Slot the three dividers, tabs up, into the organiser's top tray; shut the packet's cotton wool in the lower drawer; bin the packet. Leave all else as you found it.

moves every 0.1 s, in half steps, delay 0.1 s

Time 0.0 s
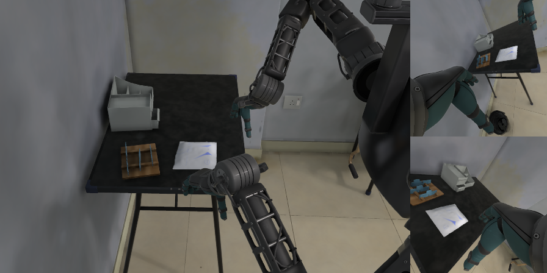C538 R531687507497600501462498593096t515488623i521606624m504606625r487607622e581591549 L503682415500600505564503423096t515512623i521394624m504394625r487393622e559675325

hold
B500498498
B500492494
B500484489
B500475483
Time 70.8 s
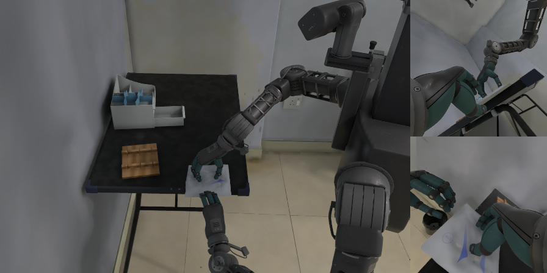C538 R504735494497600495401496484045t515517624i521577625m504577625r487577622e587680571 L506739468477531592508595470034t515478625i521428625m504428625r487428622e580732354

L485504553
L490502540
R502504500
Rt500497500 L500500502
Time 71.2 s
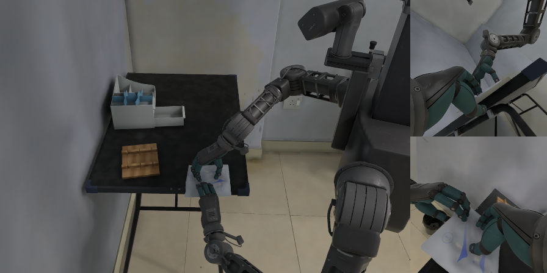C538 R504735494497600495401496484045t515517625i521577625m504577625r487577622e587680571 L503739478477531592508595470034t515478625i521428625m504428625r487428622e575735362

Rm499501500
hold
hold
Ri501500500 Lt500494500i500504500m500505500r500506500
hold
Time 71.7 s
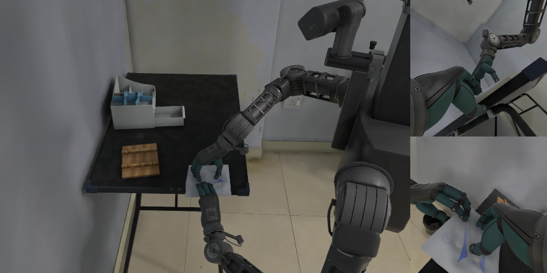C538 R504735494497600495401496484045t515517625i521577625m503577625r487577622e587680570 L503739478477531592508595470034t515478625i521428625m504428625r487428622e574735362

Rm501500500 Lt500494500i500504500m500505500r500506500
Lt500495500i500504500m500505500r500506500
Ri499500500 Lt500496500i500504500m500505500r500506500
Rm500500501 Lt500496500i500505500m500505500r500506500
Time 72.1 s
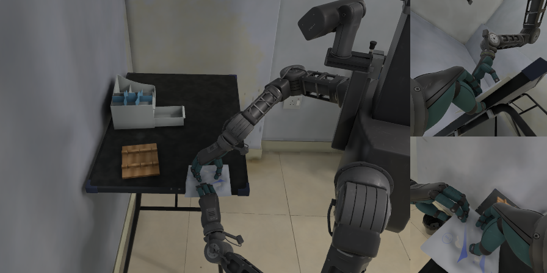C538 R504735494497600495401496484045t515517625i522577625m504577625r487577622e587680570 L503739478477531592508595470020t515470625i521434625m504435625r487436622e574735362

Lt500495500i500505500m500505500r500506500
Lt500495500i500505500m500505500r500506500
Lt500495500i500505500m500505500r500506499
Lt500495500i500505500m500505500r500506499
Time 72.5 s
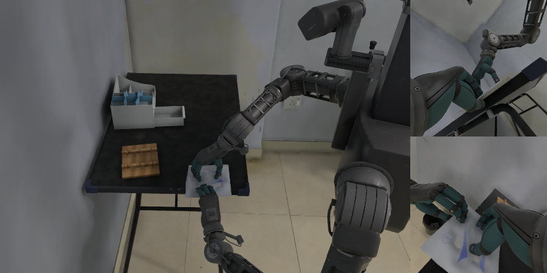C538 R504735494497600495401496484045t515516625i521577625m504577626r487577622e587680570 L503739478477531592508595470009t515464625i521440625m504441625r487444622e574735362

Lt500495500i500505500m500505500r500506500
Lt500495500i500505500m500506500r500505500
Rt500498500 Lt500494500i500506500m500506500r500505500
Lt500494500i500506500m500506500
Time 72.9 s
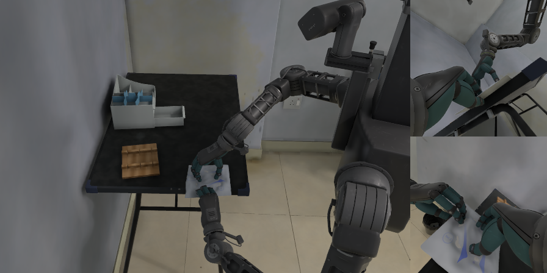C538 R504735494497600495401496484045t515516625i521577625m504577626r487577622e587680570 L503739478477531592508595470000t515460625i521445626m504447626r487450622e574735362

Lt500493499i500507499m500506499
Lt501489496i500508497m500505497
Rm500501500 L500502502t503468487i498519492m501512494
Lt506453475i497527486m502516491
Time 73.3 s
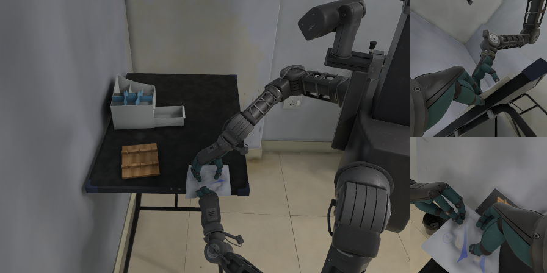C538 R504735494497600495401496484045t515516624i521577625m504577626r487577622e587680570 L503739478477531592508595470000t515461626i522448626m504450626r487453622e574735362

Lt507448469i496529484m502517490
Lm502515491
Ri501500500 Li496531483
Rt500498500
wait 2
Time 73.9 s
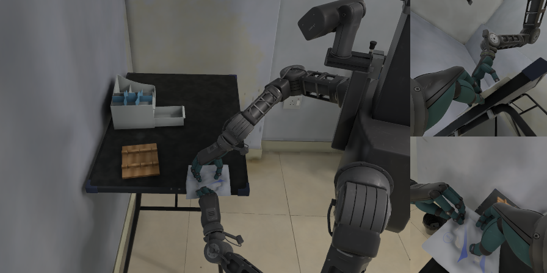C538 R504735493497600495401496484045t515517624i521577626m504577625r487577622e587680570 L503739478477531592508595470000t516458626i522447626m504451626r487453622e574735362

hold
hold
Ri500500501m500501500
hold
Rt500499500i499500500
Ri499501500
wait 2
Rt500498501
R503490508i500500499
R503464522
R501444546500496500500
R501440575499486504500t500501500m500499500
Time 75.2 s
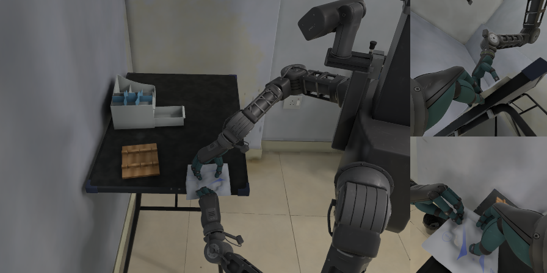C538 R504732495497600495401496484047t515515625i521577625m504578625r487577622e589678572 L503740478477531592508595470000t516458626i522447627m504451626r487453622e574735362

R502446595497476507500e571454546 L501488504496500501500
R503458607497470508500 L501464508486500500500
R502464609497468508500t500501499 L500434512474500500500
R500466609497468508500 L496412513466500501500
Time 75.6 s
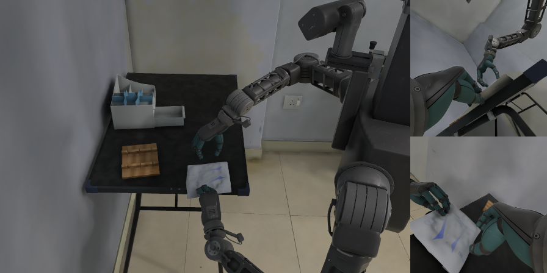C538 R505721513494600493405492469046t515516625i521577625m504577625r487577622e602670580 L504737479477535591508594466000t516458626i522447627m504451626r487453622e572733360

R498468599497470508500 L496412513467498499500
R500474581499476508500 L496432513475496494500
R503480566499480506500 L498450512480496491500
R503482560499482504500 L497458510484496490500
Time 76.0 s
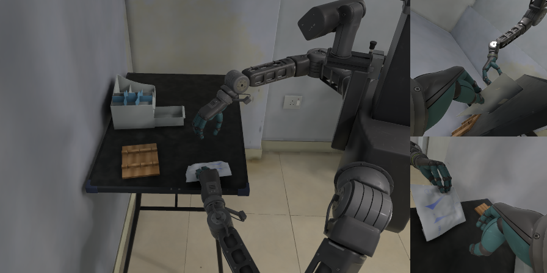C538 R504715534489599490414485451045t515517624i521577625m504577625r487577622e613667584 L503721481477554581510584446000t516458626i522447627m504451626r487453622e548715346

R500480571499478506500 L493460509484492484500
R500476583499472506500 L490464512485488478500
R501476579501466506500 L488464514484484474500
R500480555502462502500 L490466518484484470500
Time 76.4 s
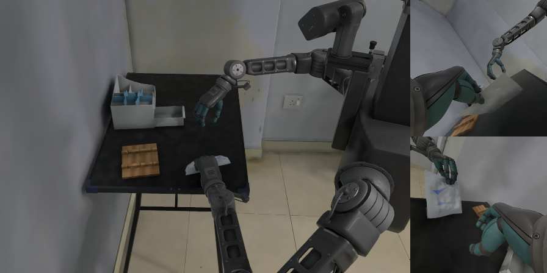C538 R505710549487598487424481438045t515517624i521577625m504577625r487577622e616668585 L502713483479566572522575438000t516458626i522447627m504451626r487453622e529694344

R498488527504462499500e460496492 L488464516484484470500
R496496503505462495500 L486462516484484470500
R499498490507462495500 L486464516483484468500
R498500486507460493500 L488464516483484468500
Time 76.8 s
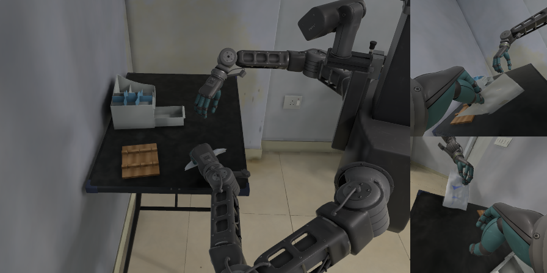C538 R505707556489598486441482422045t515517624i521577625m504577625r487577622e609668583 L500708485485576563542563434000t516458626i522447627m504451626r487453622e519678349

R498500486507462493500 L488464516483482468500
R498500484507462493500 L488464518484482470500
R498500486507462495500 L490468516486482470500
R498498486507462495500 L492476513489480469500
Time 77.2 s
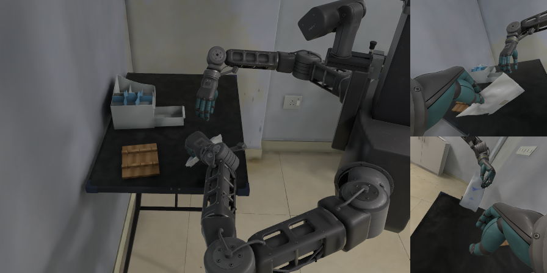C538 R505708553498599489468489406045t515517624i521577625m504577625r487577622e598668579 L497700489498586551564540435000t516458626i522447627m504451626r487453622e513666356

R498500488507466493500 L494484511493478469500
R499500490505472495500e461490479 L497490507498476470500
R499500494504482497500e476490487 L497496505502474471500
R501500496502492498500 L499500506504472473500
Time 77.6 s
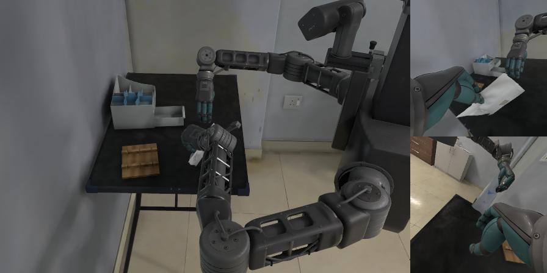C538 R504708550504600494491494401045t515517624i521577625m504577625r487577622e589667574 L496696491509588547581521445000t516457626i522447627m504451626r487453622e510662362

L499502506504472473500
L501500504502472473500
L499498504502474473500
L499500504502474473500
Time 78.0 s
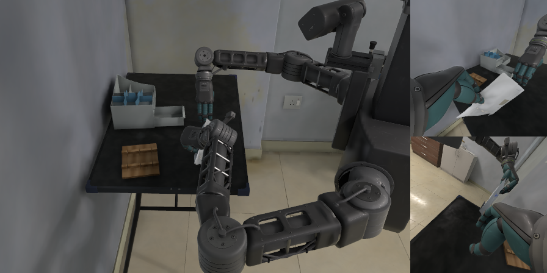C538 R505708550505600495495495400045t515517624i521577625m504577625r487577622e587666573 L496696492517584551593505462000t516457626i522447627m504451626r487453622e509663366

L499500504504472471500
L501500504504472471500
L499500504502472473500
L499500504502474473500
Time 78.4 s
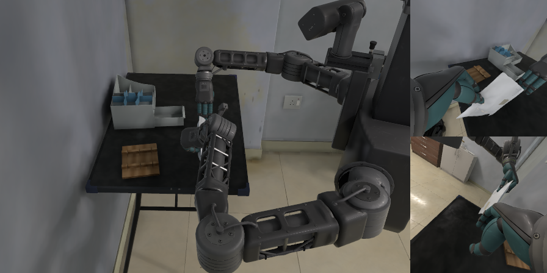C538 R505708550505600495495495400045t515517624i521577625m504577625r487577622e587666573 L496696493523579557597486481000t516457626i522447627m504452626r487453622e508664369

L499500504504474473500
L498500502504474473500
L501500504504472473500e498500512
L503502504502472473500
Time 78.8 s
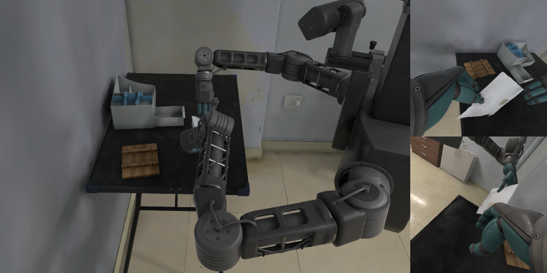C538 R505708550505600495495495400045t515517624i521577625m504577625r487577622e587666573 L496695494526573564594467499000t516457626i522446627m504452626r487453622e508666372

L505508503504474473500
L510520503508476473500
L516530500512476472500t506451470
L522540499516476473500
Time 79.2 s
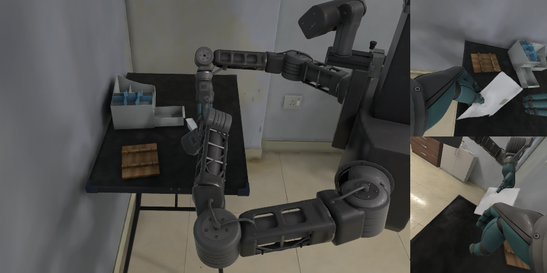C538 R505708550505600495495495400045t515517624i521577625m504577625r487577622e587666573 L497696495526566570586451514000t516457626i522446627m504452626r487453622e508667374

L526546498517476475500
L528548498517476475500e509534480
L528548498519476475500
L528550498519476475500
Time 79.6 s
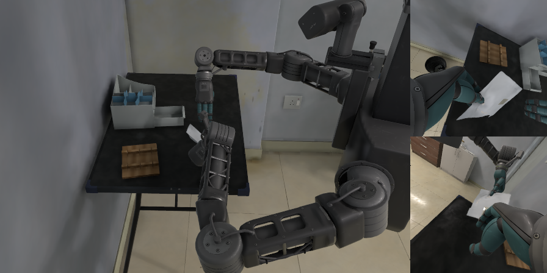C538 R505708550505600495495495400045t515517624i521577625m504577625r487577622e587666573 L502705495524551583570432522000t516457625i522446627m504452626r487453622e510675371

L528548498517476475500
L530548498516478473500
L528548500518478473500
L528550500519476475500e536574485
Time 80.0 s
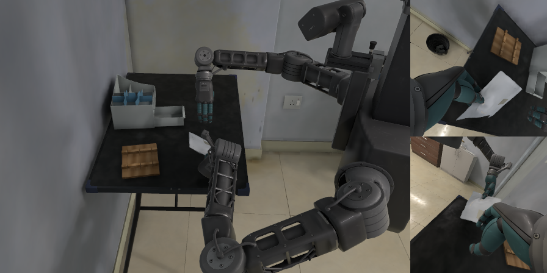C538 R505708550505600495495495400045t515517624i521577625m504577625r487577622e587666573 L508715495517536592552418523000t516457625i522446627m504452626r487453622e513684367

R500500500 L530548500517476475500e553600490
L532548499517476475500e574620493
L526544500515478478500e583614498
L520536499514482482500e579592501
